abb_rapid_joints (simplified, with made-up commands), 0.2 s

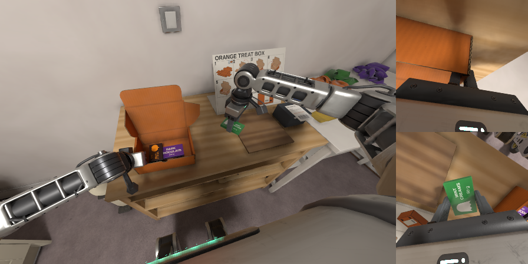R joints 63 53 -70 101 74 -91 7, 443 -260 113, 0 0 -100, -62 79 0, 55. L joints 39 45 -73 120 17 -76 72, 428 148 42, 57 -3 -82, 5 100 0, 9. Torso joints 398. Base. Head -15 50. Camera 113 -20 517, 62 -17 -77, -26 -97 0
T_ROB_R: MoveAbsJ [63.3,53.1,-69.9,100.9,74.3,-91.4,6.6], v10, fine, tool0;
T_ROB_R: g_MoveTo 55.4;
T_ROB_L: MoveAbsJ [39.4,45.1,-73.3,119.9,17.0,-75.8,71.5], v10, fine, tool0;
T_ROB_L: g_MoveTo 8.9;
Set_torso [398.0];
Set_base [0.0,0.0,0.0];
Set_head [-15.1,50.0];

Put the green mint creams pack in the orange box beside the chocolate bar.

T_ROB_R: MoveAbsJ [64.7,45.4,-70.8,101.6,73.0,-94.3,28.0], v300, fine, tool0;
T_ROB_R: g_MoveTo 52.5;
T_ROB_L: MoveAbsJ [38.7,44.9,-73.7,118.8,16.0,-74.8,72.0], v30, fine, tool0;
T_ROB_L: g_MoveTo 0.0;
Set_base [-0.1,0.0,0.0];
